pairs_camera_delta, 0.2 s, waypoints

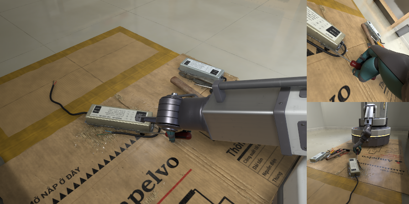R 66 109 772, 2 77 64, 30 -62 73, 5, tips 16 35 121, 22 57 122, 4 54 122, -12 54 118, -28 55 107. Camera 655, 0 -73 -68

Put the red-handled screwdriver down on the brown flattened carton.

position x=+2 y=+3 z=+3 rotation rx=+2.7 ry=-1.3 rz=-0.1 grip=-4 thumb thumb_x=+2 thumb_y=+21 thumb_z=-9 index index_x=-1 index_y=-8 index_z=-3 middle middle_x=+0 middle_y=-2 middle_z=-1 ring ring_x=+0 ring_y=-1 ring_z=+0 little little_x=+1 little_y=-2 little_z=+0
